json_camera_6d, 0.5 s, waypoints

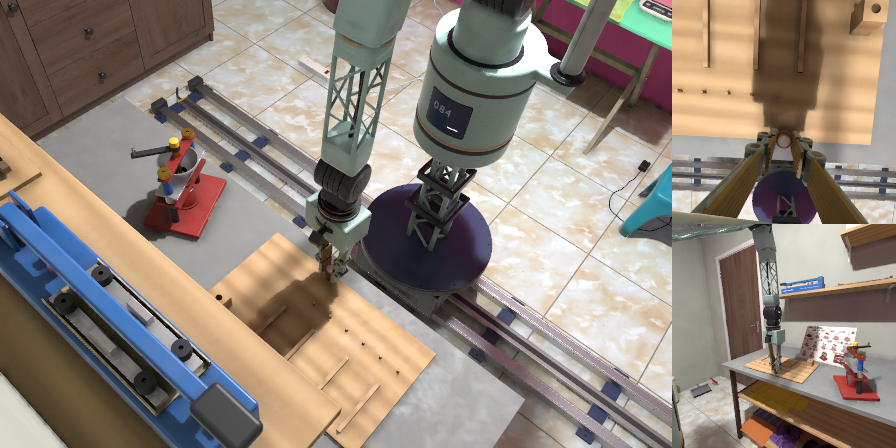R -11 105 1421, -7 59 80, -70 -60 38, 28. Camera 1262, 7 -59 -80
{"arm": {"position": [-0.011, 0.105, 1.421], "rotation": [-0.708, 0.536, -0.460, -0.702, -0.601, 0.382], "gripper": 0.028}}

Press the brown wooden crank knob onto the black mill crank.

{"arm": {"position": [-0.077, 0.038, 1.377], "rotation": [-0.760, 0.497, -0.420, -0.648, -0.637, 0.419], "gripper": 0.019}}
